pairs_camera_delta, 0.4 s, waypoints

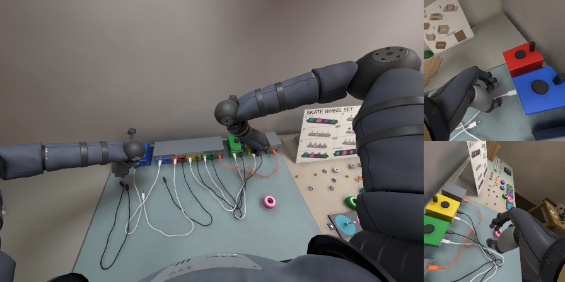R 151 34 559, 1 60 80, 99 8 -7, 25, tips 15 27 125, 24 67 125, 6 67 125, -10 41 66, -22 40 59. L -389 128 675, -3 43 90, 96 -23 14, 26, tips 15 -26 124, 24 -67 126, 6 -67 125, -10 -41 63, -22 -40 58. Base. Head -7 50. Camera 681, 0 -64 -77

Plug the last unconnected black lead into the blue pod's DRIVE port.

R: position x=+0 y=+0 z=+0 grip=+1 thumb thumb_x=+0 thumb_y=+0 thumb_z=+0 index index_x=+0 index_y=+1 index_z=+0 ring ring_x=+0 ring_y=+0 ring_z=+0 little little_x=+0 little_y=+0 little_z=+0 | L: position x=+5 y=+19 z=-41 rotation rx=-0.1 ry=+0.0 rz=+0.0 grip=-1 thumb thumb_x=+0 thumb_y=+0 thumb_z=+0 index index_x=+0 index_y=+0 index_z=+0 middle middle_x=+0 middle_y=+0 middle_z=+0 ring ring_x=+0 ring_y=+1 ring_z=+2 little little_x=+0 little_y=+1 little_z=+2 | base forward=+0 left=+0 turn_left=+0.0
